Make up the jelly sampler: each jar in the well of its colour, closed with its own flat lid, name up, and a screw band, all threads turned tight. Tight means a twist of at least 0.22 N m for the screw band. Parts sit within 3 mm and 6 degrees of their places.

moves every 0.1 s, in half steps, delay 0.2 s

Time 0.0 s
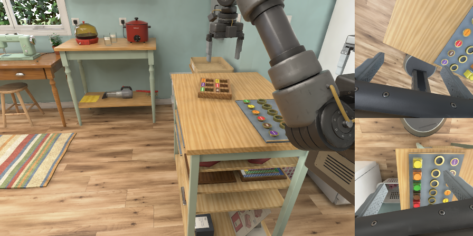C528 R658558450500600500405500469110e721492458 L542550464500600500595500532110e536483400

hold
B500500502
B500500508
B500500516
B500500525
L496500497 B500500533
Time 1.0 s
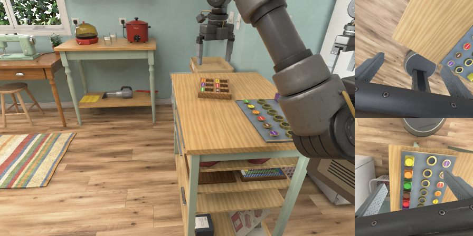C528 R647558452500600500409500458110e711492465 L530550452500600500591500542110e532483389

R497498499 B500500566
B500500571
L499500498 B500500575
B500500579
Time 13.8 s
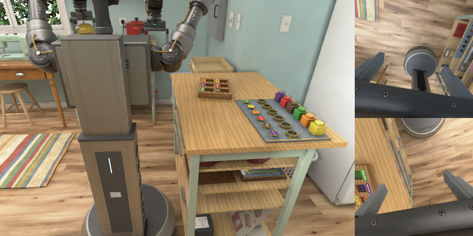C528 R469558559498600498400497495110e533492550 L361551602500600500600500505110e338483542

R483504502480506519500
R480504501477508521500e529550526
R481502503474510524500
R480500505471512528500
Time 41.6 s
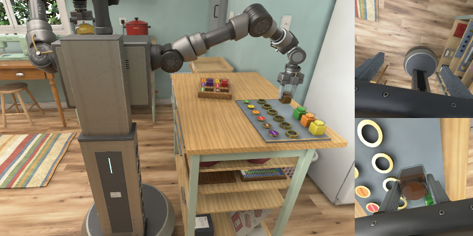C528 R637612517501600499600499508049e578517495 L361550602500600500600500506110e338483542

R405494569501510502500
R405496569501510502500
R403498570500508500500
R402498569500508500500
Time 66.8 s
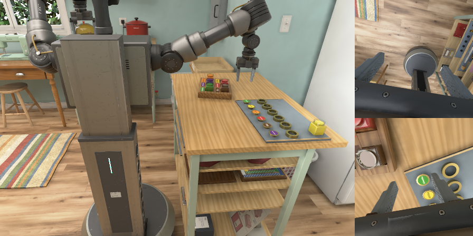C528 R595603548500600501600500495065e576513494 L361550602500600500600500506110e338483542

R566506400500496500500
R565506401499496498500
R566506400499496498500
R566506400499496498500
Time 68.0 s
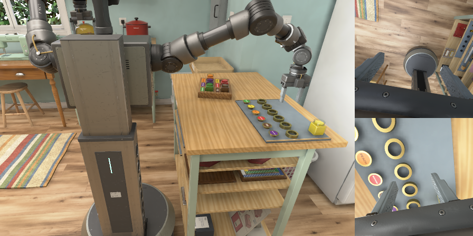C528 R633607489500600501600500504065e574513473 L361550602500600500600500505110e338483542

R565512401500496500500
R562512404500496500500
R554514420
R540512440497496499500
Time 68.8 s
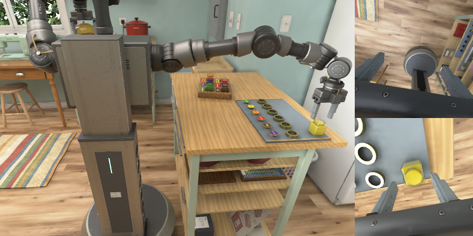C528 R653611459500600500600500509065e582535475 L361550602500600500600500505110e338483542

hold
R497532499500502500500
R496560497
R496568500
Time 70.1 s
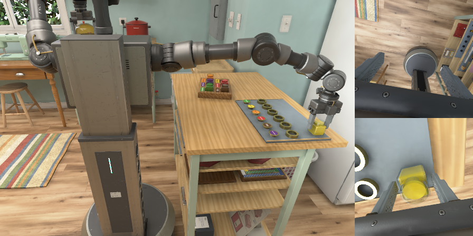C528 R652624459500600500600500508065e583542474 L361550602500600500600500505110e338483542

hold
hold
hold
R497484504e501496502
R496456509e496470502
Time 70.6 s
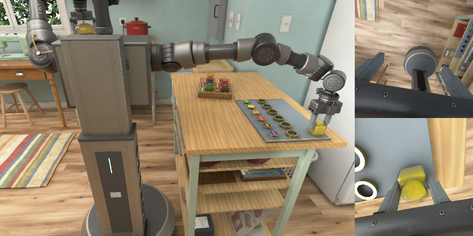C528 R652624459500600500600500508049e583542474 L361550602500600500600500505110e338483542

R485434528500502500500e488436504
R468424556500504500500e479408502
R453430586502504499500
R447442600500504500500
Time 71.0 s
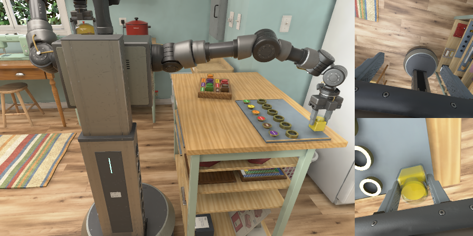C528 R652617461500600500600500508049e582536475 L362550602500600500600500505110e338483542

R445456605501504502500
R444464608501504502500
R444470608503504501500
R442474609502504499500
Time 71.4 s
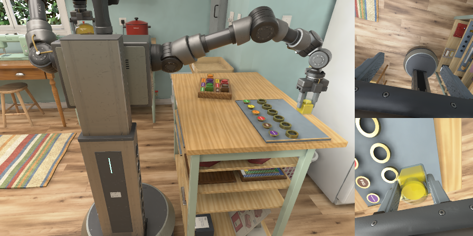C528 R642606479500600499600500505049e577519475 L361550602500600500600500506110e338483542

R442478609500506500500
R442480609
R443484611501504502500e498492523
R442484609503504501500e502496526
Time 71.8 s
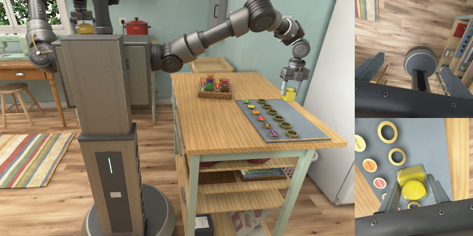C528 R631601500501600499600499502049e573510478 L361550602500600500600500506110e338483542

R442486609503506501500
R442488609
R442490612500504500500
R442490612500504500500
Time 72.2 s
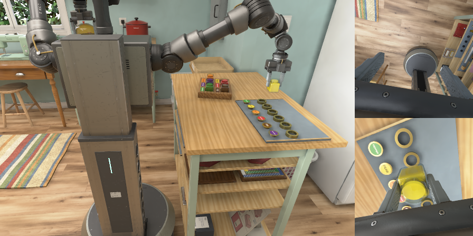C528 R620598522500600500600500499049e573508483 L361550602500600500600500505110e338483542

R442494612501504502500
R443494611501504502500
R442496609501506502500
R442498609
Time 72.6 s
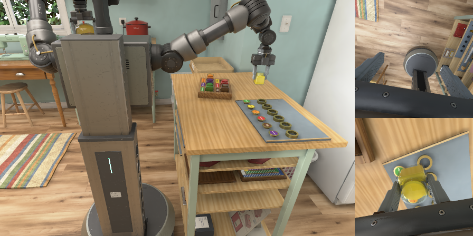C528 R609596544500600499600499496049e573508495 L361550602500600500600500506110e338483542

R442500609502504499500
R443500611502504499500
R443502611502504499500
R443506611503504501500
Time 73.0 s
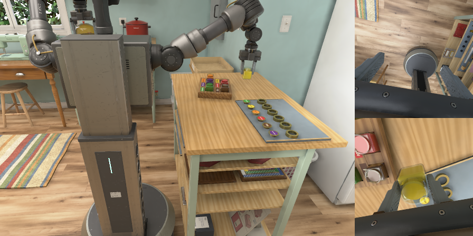C528 R598596565500600499600500493049e571508511 L361550602500600500600500505110e338483542

R443510611503504501500
R443514611502504499500
R447526604500504500500
R449544599500504500500
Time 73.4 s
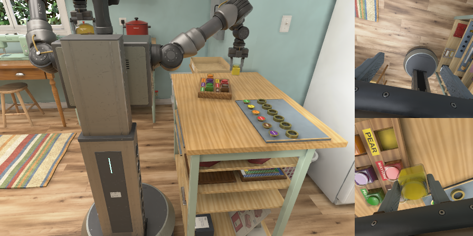C528 R587598587500600500599500489049e565509530 L361550602500600500600500505110e338483542

R463558574503504501500
R482562540502504499500
R498548510
R504524498
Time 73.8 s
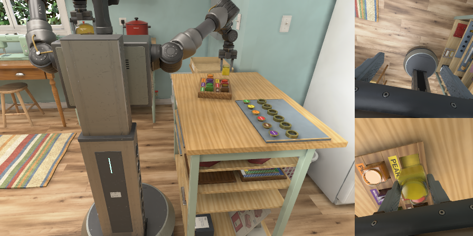C528 R577606606500600499599500487049e556515548 L361551602500600500600500506110e338483542

R501504497
hold
hold
hold
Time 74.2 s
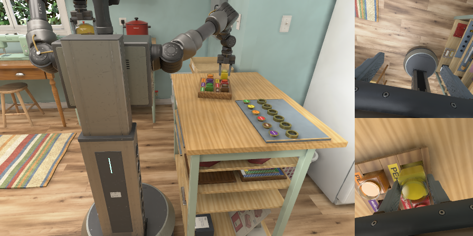C528 R577613607500600499599500485049e557519550 L361550602500600500600500505110e338483542

hold
hold
R501496497
hold
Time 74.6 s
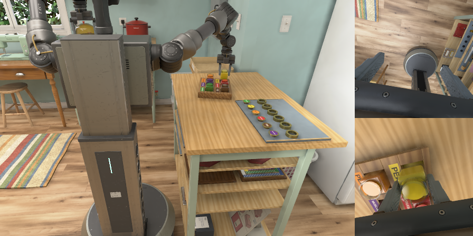C528 R577613607500600500599500485049e557519550 L361550602500600500600500505110e338483542

hold
hold
R500510500
R500520500
R500526500
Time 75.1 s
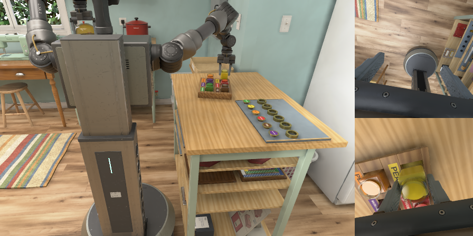C528 R577613607500600500599500485049e557518550 L361550602500600500600500505110e338483542

R500526500
R500528500
R500528500
R498520501
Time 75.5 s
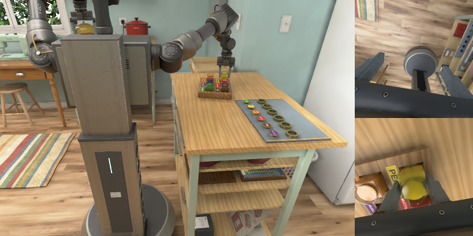C528 R577617607500600499599500485049e558521551 L361550602500600500600500505110e338483542

R497510499
R497502499
hold
R500502500
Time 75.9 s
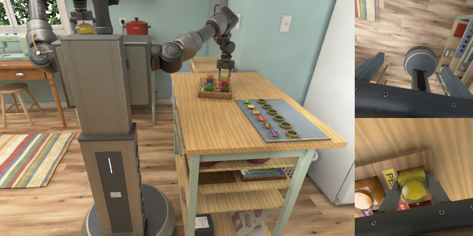C528 R577622607500600499599500485049e558524552 L361550602500600500600500505110e338483542

hold
hold
R500502500500500500516
hold
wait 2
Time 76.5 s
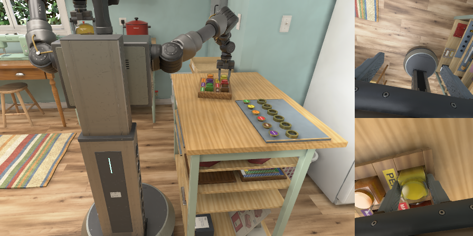C528 R577622607500600500599500485050e558524552 L361550602500600500600500505110e338483542

R500480500500500500491
R502446499
R501412493
R504394480e497442463
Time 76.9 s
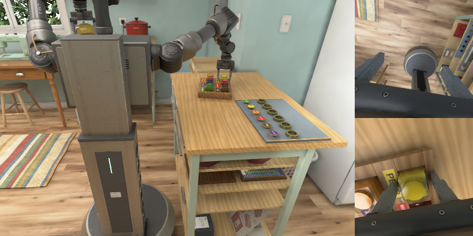C528 R577622607500600499599500486065e558523552 L361550602500600500600500506110e338483542

R511404454
R522432422500500500500
R531464395
R535490382
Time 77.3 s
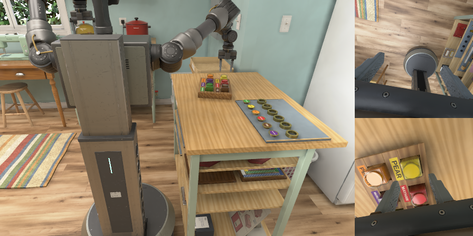C528 R578603604500600500599500486056e558513545 L361551602500600500600500506110e338483542

R535508382
R533520383
R531528387
R531534387
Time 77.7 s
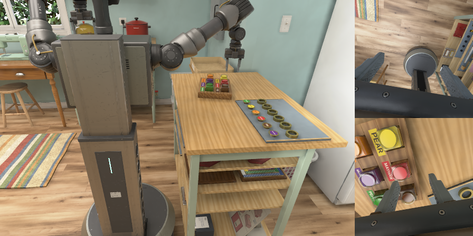C528 R584599582500600501599500486056e568510524 L361550602500600500600500505110e338483542

R532540388
R530546389
R527554393
R527560397
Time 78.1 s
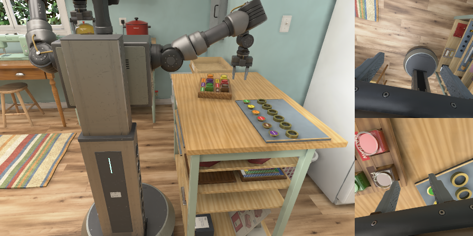C528 R590605560500600501599500486056e576515503 L361550602500600500600500505110e338483542

R524562412
R516558438
R508544467
R505524487
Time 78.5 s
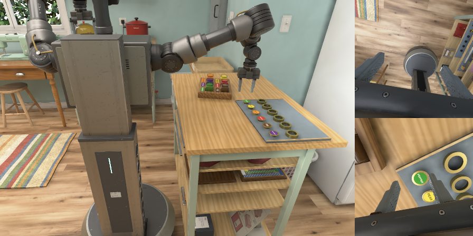C528 R595617541500600500599500486056e578518488 L361550602500600500600500506110e338483542

hold
R500498500
hold
R500500500
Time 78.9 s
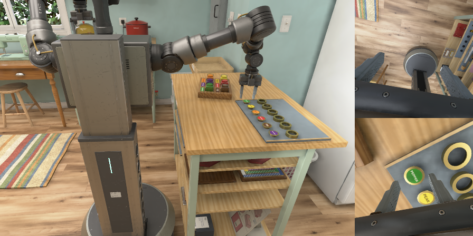C528 R597623536500600500599500486056e579520486 L361550602500600500600500506110e338483542

R501514502
R502526504
R502528504
R503520501
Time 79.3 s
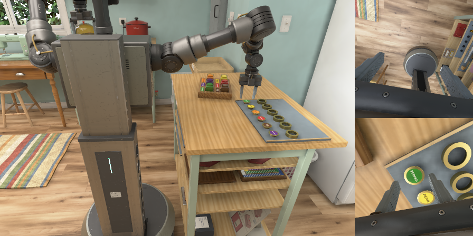C528 R597623536500600500599500486056e579521486 L361550602500600500600500505110e338483542

R500512500
hold
hold
hold
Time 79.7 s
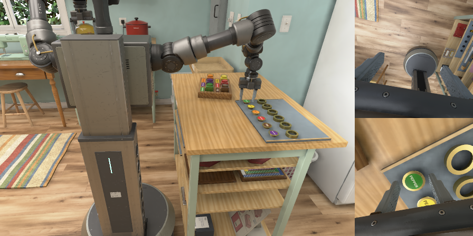C528 R597628537500600500599500486056e580523488 L361550602500600500600500505110e338483542

R500500500500500500484
hold
hold
hold
hold
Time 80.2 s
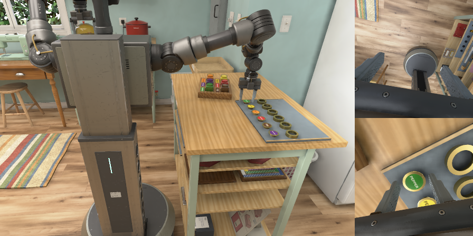C528 R597628537500600500599500486056e580523488 L361550602500600500600500505110e338483542

hold
R498484501
R496456502
R481428512500502500500
R459416525500506500500
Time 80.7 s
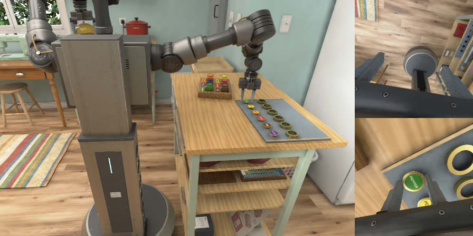C528 R597628537500600500599500486042e580523488 L361550602500600500600500505110e338483542

R437420540500508500500
R420434551500510500500
R410454558500510500500
R406468562500510500500
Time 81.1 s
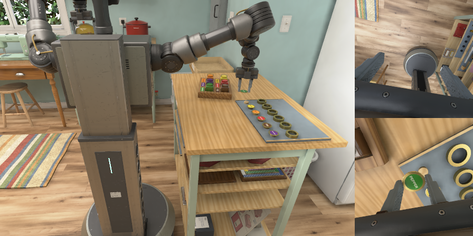C528 R590612541500600500598500482042e577516487 L361550602500600500600500506110e338483542

R402480564499510503500
R401488565499510503500e487482573
R401498565501510502500e476472586
R399506566500508500500e470472593
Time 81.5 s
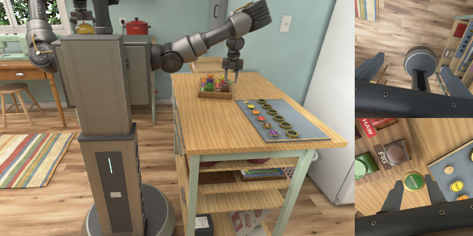C528 R572605553501600500597499476042e577515496 L361550602500600500600500505110e338483542

R410516558501508502500e474486587
R433526545501506502500
R460526527501506502500
R483516511
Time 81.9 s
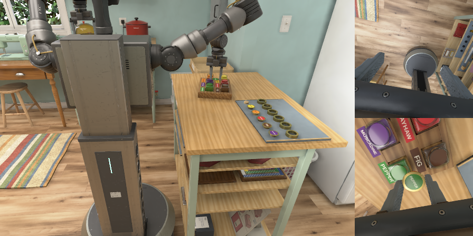C528 R553606566501600499595499470042e572510513 L361551602500600500600500505110e338483542

hold
hold
hold
R501506502
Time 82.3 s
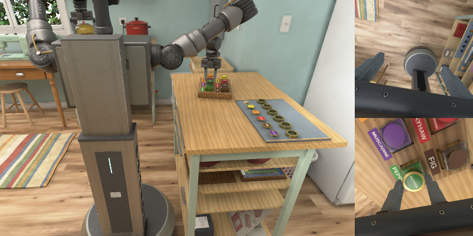C528 R548609569500600499594500467042e570510520 L361550602500600500600500505110e338483542

R502514504
R501516502
R500510500
R500504500
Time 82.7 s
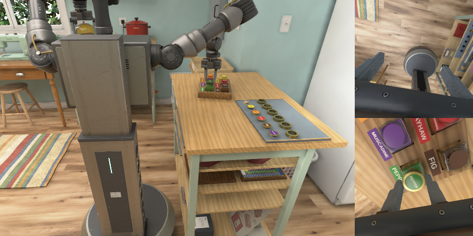C528 R548610569500600500594500467042e570511520 L361550602500600500600500505110e338483542

R500502500
hold
hold
hold
R500500500500500500514
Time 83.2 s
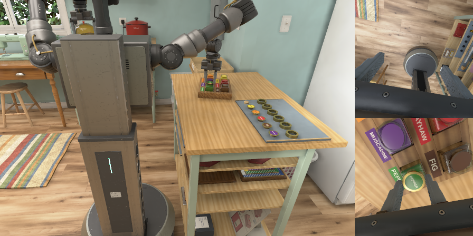C528 R548612569500600500594500467042e570511521 L361550602500600500600500505110e338483542

hold
hold
hold
R504484494
R512456488
